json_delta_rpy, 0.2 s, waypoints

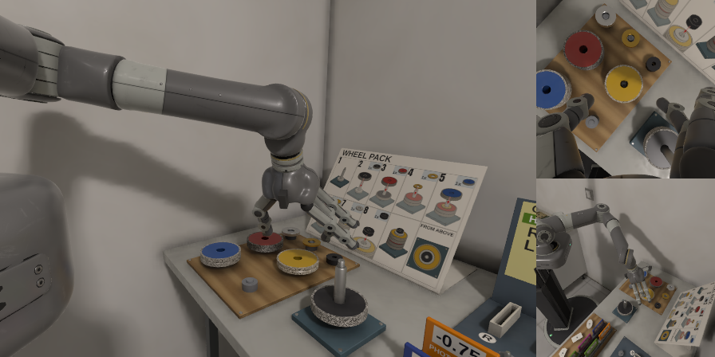R 634 -145 118, 41 -3 -91, -2 -100 2, 108, tips 0 -66 176, 30 121 161, 0 65 178, -30 122 159. Base. Camera 10 -256 374, 94 26 -21, 27 -96 1

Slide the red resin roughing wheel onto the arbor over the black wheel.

{"arm": {"position": {"x": 38.9, "y": 32.4, "z": 2.9}, "rotation": {"roll": 0.0, "pitch": -0.7, "yaw": 3.5}, "thumb": {"thumb_x": 0.0, "thumb_y": -0.7, "thumb_z": 0.0}, "index": {"index_x": 0.0, "index_y": 5.0, "index_z": -4.0}, "middle": {"middle_x": 0.0, "middle_y": 0.0, "middle_z": -0.1}, "ring": {"ring_x": 0.0, "ring_y": 2.6, "ring_z": -2.2}}}
